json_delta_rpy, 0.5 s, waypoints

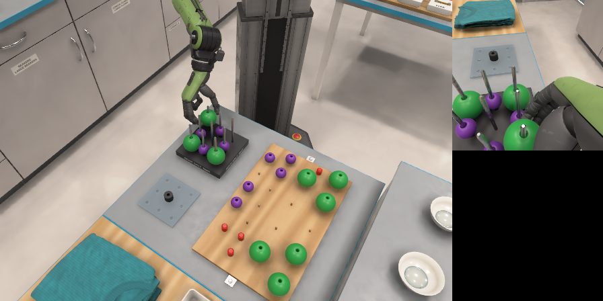R 324 -290 73, 34 38 -86, 35 -90 -26, 45, tips 15 16 124, 24 75 126, 6 75 125, -10 42 56. Base. Camera 1062 -321 843, -61 7 -79, 12 99 0

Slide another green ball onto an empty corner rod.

{"arm": {"position": {"x": 0.1, "y": -0.6, "z": -3.4}, "rotation": {"roll": 0.0, "pitch": 0.0, "yaw": 0.3}, "grip": 0.57, "thumb": {"thumb_x": -0.2, "thumb_y": -6.1, "thumb_z": 0.2}, "index": {"index_x": 0.1, "index_y": 5.5, "index_z": 0.1}, "middle": {"middle_x": 0.0, "middle_y": 5.6, "middle_z": 0.3}, "ring": {"ring_x": 0.0, "ring_y": -1.0, "ring_z": 0.0}}}
